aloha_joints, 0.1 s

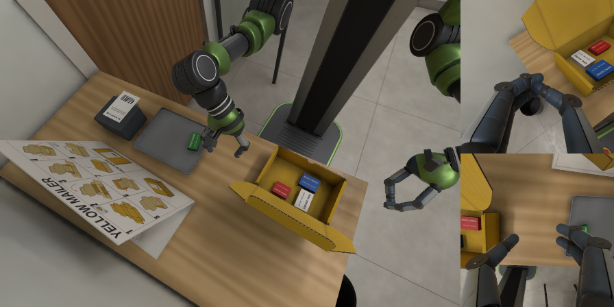R joints 0 13 94 41 -102 83, 574 -148 126, 21 2 -98, 22 -98 3, 60, tips 0 -39 146, 12 38 147, -12 38 147. L joints 32 -11 110 50 -102 9, 493 279 134, 80 -22 -56, -47 -81 -35, 0, tips 0 -3 141, 12 1 144, -12 1 144. Torso joints 718. Base. Camera 768 25 670, -32 -25 -91, -53 84 -5
[0.554, -0.185, 1.923, 0.874, -1.778, 0.164, 0.00, 0.000, -0.003, 0.141, 0.012, 0.001, 0.144, -0.012, 0.001, 0.144, 0.001, 0.227, 1.639, 0.714, -1.772, 1.453, 0.47, 0.000, -0.039, 0.146, 0.012, 0.038, 0.147, -0.012, 0.038, 0.147, 0.718, 0.000, 0.000, 0.000]

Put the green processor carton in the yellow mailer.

[0.554, -0.185, 1.924, 0.874, -1.778, 0.164, 0.00, 0.000, -0.021, 0.128, 0.012, 0.018, 0.134, -0.012, 0.018, 0.134, 0.120, 0.279, 1.555, 0.712, -1.852, 1.308, 0.48, 0.000, -0.038, 0.146, 0.012, 0.039, 0.147, -0.012, 0.039, 0.146, 0.718, 0.000, 0.000, 0.000]
